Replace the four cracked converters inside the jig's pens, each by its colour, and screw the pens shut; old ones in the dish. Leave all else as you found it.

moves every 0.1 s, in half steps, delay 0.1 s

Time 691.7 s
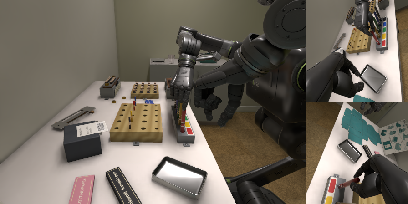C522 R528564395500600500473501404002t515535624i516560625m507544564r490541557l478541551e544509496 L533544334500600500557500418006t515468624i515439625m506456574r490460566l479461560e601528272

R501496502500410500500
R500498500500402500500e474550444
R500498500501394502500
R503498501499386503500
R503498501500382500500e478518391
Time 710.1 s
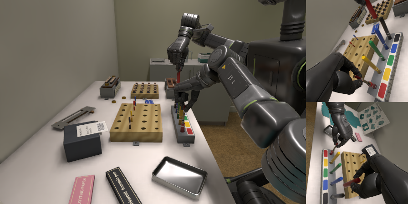C522 R529540443500600500441500419002t515535624i516559626m507545563r490543556l478542551e575509531 L529566395493600506573510433000t514461624i519445625m506455563r490457556l478458551e555543299

R504498498
L502494499t506484494i500516493
L501484497t506486495i500514494
L499468494t506487496i500512495
L498458486501502502500t505488496i501510496
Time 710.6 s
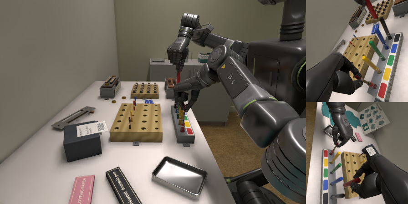C522 R529540442500600500441500419002t515535624i516559626m507545563r490543556l478542551e575509531 L529566395493600506573509433000t514461624i518445625m506455563r490457556l478458551e555543299

L495464469502502504500t503489496i500510496
L490480450503504507500t502490497i500509497
L487502429504506509500i501509497
L482520414506508513500e600500420
L480532406505508515500t501491497
